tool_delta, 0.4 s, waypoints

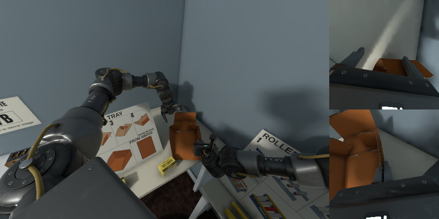R 201 548 414, 3 47 88, 100 0 -3, 2. L 68 516 572, 33 94 0, 94 -33 -1, 107. Base. Head 38 38. Camera 607, 0 61 79, 100 0 0

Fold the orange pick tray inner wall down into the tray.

R494500517499483500498 L465495503496505486495 B500500500
